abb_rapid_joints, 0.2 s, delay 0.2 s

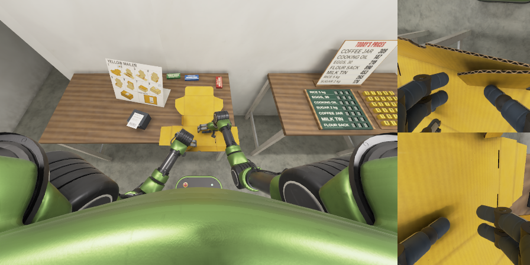R joints -13 6 80 5 -83 -78, 491 -19 34, 2 72 -70, -2 70 72, 30, tips 0 -25 145, 12 23 146, -12 23 146. L joints -30 -13 108 -20 -96 -58, 378 55 58, 18 -37 -91, 2 93 -37, 40, tips 0 32 147, 12 -25 147, -12 -25 147. Torso joints 708. Base. Head 0 66. Camera 89 1 910, 41 0 -91, 0 -100 0
T_ROB_R: MoveAbsJ [-12.6,6.1,80.0,5.5,-83.5,-77.9], vmax, fine, tool0;
T_ROB_R: g_MoveTo 30.4;
T_ROB_R: Set_thumb [0.0,-24.7,145.5];
T_ROB_R: Set_index [11.5,22.8,146.4];
T_ROB_R: Set_middle [-11.5,22.8,146.4];
T_ROB_L: MoveAbsJ [-30.1,-12.9,107.9,-20.4,-96.3,-57.7], vmax, fine, tool0;
T_ROB_L: g_MoveTo 40.4;
T_ROB_L: Set_thumb [0.0,32.3,147.2];
T_ROB_L: Set_index [11.5,-25.4,146.8];
T_ROB_L: Set_middle [-11.5,-25.2,146.9];
Set_torso [707.6];
Set_base [0.0,0.0,0.0];
Set_head [0.0,66.0];

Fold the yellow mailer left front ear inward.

T_ROB_R: MoveAbsJ [-12.5,5.9,78.8,5.5,-82.7,-78.1], vmax, fine, tool0;
T_ROB_R: g_MoveTo 58.8;
T_ROB_R: Set_thumb [0.0,-53.2,147.5];
T_ROB_R: Set_index [11.5,23.2,146.1];
T_ROB_R: Set_middle [-11.5,23.2,146.1];
T_ROB_L: MoveAbsJ [-30.1,-12.8,107.7,-20.2,-96.3,-57.7], vmax, fine, tool0;
T_ROB_L: g_MoveTo 34.4;
T_ROB_L: Set_thumb [0.0,26.1,145.9];
T_ROB_L: Set_index [11.5,-24.8,146.7];
T_ROB_L: Set_middle [-11.5,-25.5,147.0];
Set_torso [706.8];
Set_base [0.0,-0.1,0.0];
